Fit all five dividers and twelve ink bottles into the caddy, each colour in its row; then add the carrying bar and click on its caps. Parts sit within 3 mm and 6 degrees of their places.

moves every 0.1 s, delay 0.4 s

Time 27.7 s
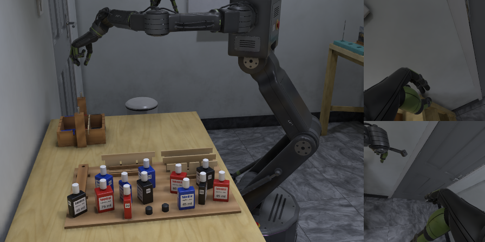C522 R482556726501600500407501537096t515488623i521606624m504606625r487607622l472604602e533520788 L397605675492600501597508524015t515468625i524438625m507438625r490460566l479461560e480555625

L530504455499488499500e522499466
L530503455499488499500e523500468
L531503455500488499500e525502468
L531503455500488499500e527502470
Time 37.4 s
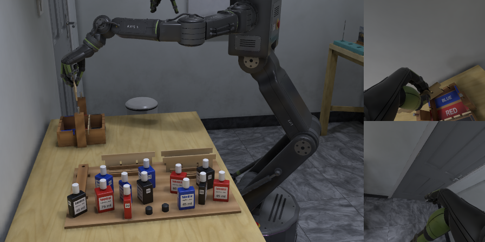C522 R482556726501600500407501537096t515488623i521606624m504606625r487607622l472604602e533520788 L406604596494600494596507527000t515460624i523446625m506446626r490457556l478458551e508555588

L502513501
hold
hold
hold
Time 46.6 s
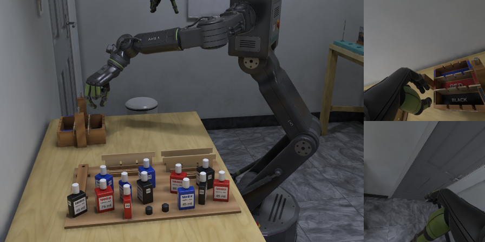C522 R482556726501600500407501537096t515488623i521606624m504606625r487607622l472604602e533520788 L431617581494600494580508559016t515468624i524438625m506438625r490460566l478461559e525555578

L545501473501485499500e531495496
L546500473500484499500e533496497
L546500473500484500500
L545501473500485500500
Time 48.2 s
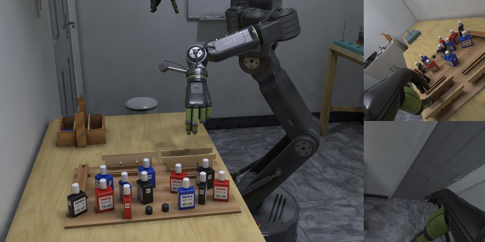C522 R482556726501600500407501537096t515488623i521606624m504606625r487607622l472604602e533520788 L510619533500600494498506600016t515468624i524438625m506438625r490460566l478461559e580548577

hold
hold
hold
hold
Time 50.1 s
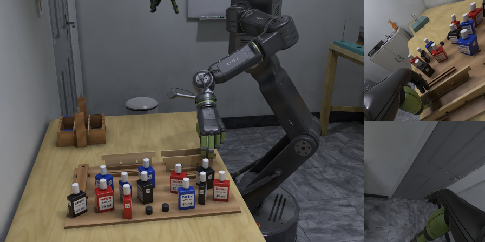C522 R482556726501600500407501537096t515488623i521606624m504606625r487607622l472604602e533520788 L518639527502600493485507599016t515468624i524438625m506438625r490460566l478461559e578555576

Lm500501500
L500498502t500495499i500502500m500503499
Lt500496500i500504500m500505500
Lt500496500i500504500m500505500
Lt500497500i500505500m500504500
Lt500497500i500505500m500505500
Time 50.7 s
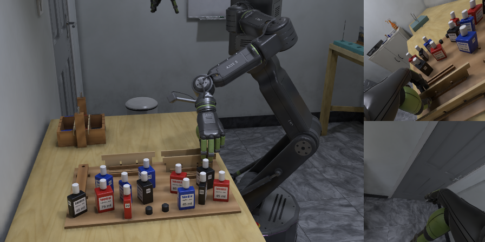C522 R482556726501600500407501537096t515488623i521606624m504606625r487607622l472604602e533520788 L518640528502600493485507599015t515468624i524438625m506438625r490460566l478461559e578556576

Lt500497500i500505500m500505500
Lt500497500i500505500m500505500
Lt500499500i500501500m500501499
Lt500495498i499502499m500502498r500500499
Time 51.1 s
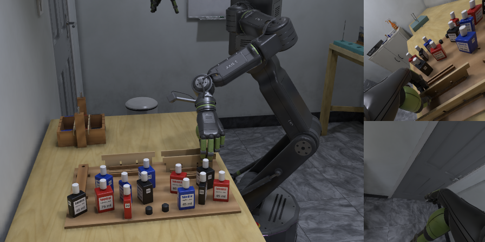C522 R482556726501600500407501537096t515488623i521606624m504606625r487607622l472604602e533520788 L518640528502600493485507599006t515464624i524442625m506443625r490460566l478461559e578556576

Lt501490496i499503498m499504497r500500497l501499497
L501497501t501489496i499504498m499505497
L501484501r500500497
L500470501i499505498m500506498r500500497l501500498
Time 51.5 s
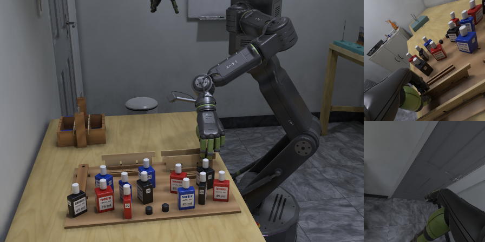C522 R482556726501600500407501537096t515488623i521606624m504606625r487607622l472604602e533520788 L518640528502600493485507599002t515463625i524446626m507446626r490460566l478461559e578556576

L499458502l500500498e511488504
L495452505500500501500r500500497l500500498
L485455512
L474464520r500499497l500499498
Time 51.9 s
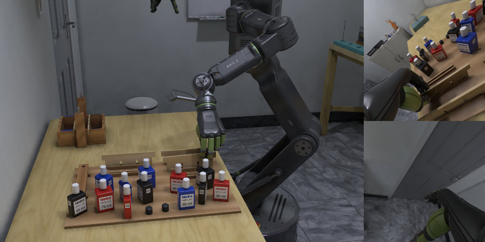C522 R482556725501600500407501537096t515488623i521606624m504606625r487607622l472604602e533520788 L518638528502600493485507599000t515461624i524446625m506446625r490460563l479460557e579554576

L465477526500499500500
L460486529
L458491531r499499498l500499498
L459491532e463509493
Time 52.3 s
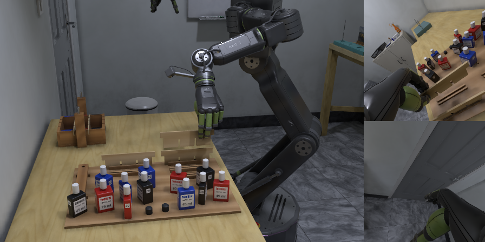C522 R482556726501600500407501537096t515488623i521606624m504606625r487607622l472604602e533520788 L513617531501600493485507599000t515461624i524446625m507447625r490460559l479460554e580548577

L459491532500500501500
L459491531r500498499
L460492531
L459492531500499500500
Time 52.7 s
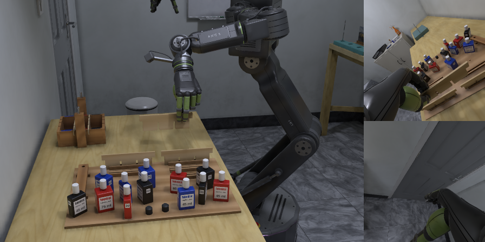C522 R482556725501600500407501537096t515488623i521606624m504606625r487607622l472604602e533520788 L495611544501600493484507598000t515461624i524446625m507447625r490458557l478459552e565549573

L460491531
L460491531500500501500
L460491531
L460491531
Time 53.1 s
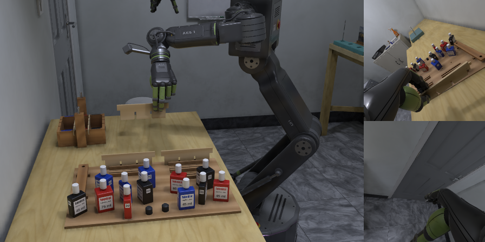C522 R482556726501600500407501537096t515488623i521606624m504606625r487607622l472604602e533520788 L479609556500600493484507598000t515461624i524446625m507447625r490457556l478458551e551551573

L460491531
L461491530500499501500
L460491531
L460492531
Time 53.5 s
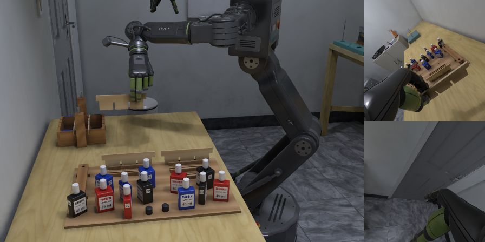C522 R482556726501600500407501537096t515488623i521606624m504606625r487607622l472604602e533520788 L461605569500600493483507598000t515461624i524446625m507447625r490457556l478458551e531554576

L461495531499500501500e459501532
L462501529e462499534
L469517524
L479532518500500501500
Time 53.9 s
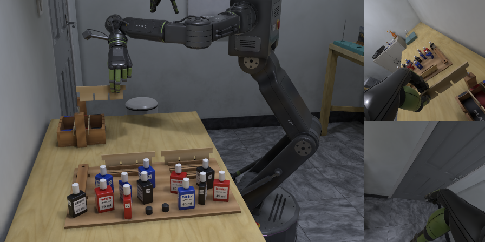C522 R482556726501600500407501537096t515488623i521606624m504606625r487607622l472604602e533520788 L442602582499600493482507598000t515461624i524446625m507447625r490457556l478458551e511557586

L490537509
L498534502
L501528500500500501500
L502522501
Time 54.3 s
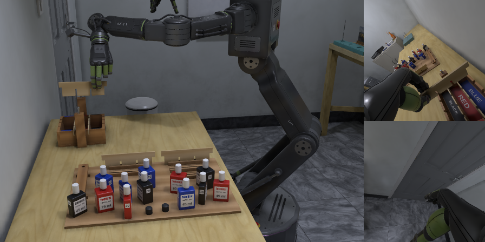C522 R482556726501600500407501537096t515488623i521606624m504606625r487607622l472604602e533520788 L425607595499600492482508598000t515461624i524446625m507447625r490457556l478458551e493559602

L502512501
hold
hold
hold
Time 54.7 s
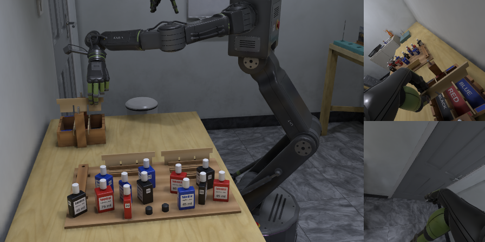C522 R482556726501600500407501537096t515488623i521606624m504606625r487607622l472604602e533520788 L423620596498600492482508598000t515461624i524446625m507447625r490457556l478458551e492564604

hold
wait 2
L502498500
hold
hold
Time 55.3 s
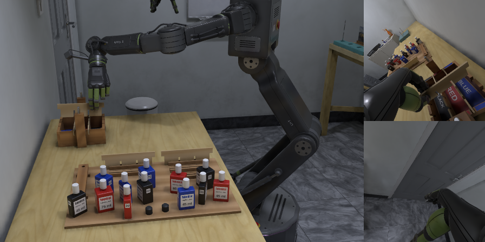C522 R482556726501600500407501537096t515488623i521606624m504606625r487607622l472604602e533520788 L423624597498600492482507598000t515461624i524446625m507447625r490457556l478458551e492565604

hold
L501499500
L501502500499501501500
L501504500499502501500
L501504500
L501503500500502500500
L501503500500502501500i499504499m499506497
hold
